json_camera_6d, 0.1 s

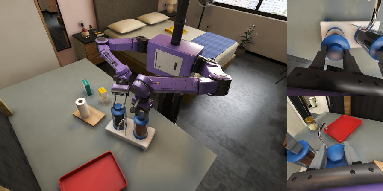R -141 60 817, -11 94 -31, -99 -10 5, 45. L -11 104 782, -4 72 69, -81 -43 40, 44. Base. Camera 834, 4 -72 -69
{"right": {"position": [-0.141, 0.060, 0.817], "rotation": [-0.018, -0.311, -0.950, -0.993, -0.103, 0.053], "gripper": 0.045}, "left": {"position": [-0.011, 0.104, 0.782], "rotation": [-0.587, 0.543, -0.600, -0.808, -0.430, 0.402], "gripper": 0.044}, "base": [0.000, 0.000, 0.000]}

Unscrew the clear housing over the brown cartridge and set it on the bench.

{"right": {"position": [-0.141, 0.060, 0.817], "rotation": [-0.018, -0.312, -0.950, -0.993, -0.104, 0.053], "gripper": 0.041}, "left": {"position": [-0.011, 0.103, 0.781], "rotation": [-0.070, 0.687, -0.723, -0.996, -0.082, 0.018], "gripper": 0.034}, "base": [0.000, 0.000, 0.000]}
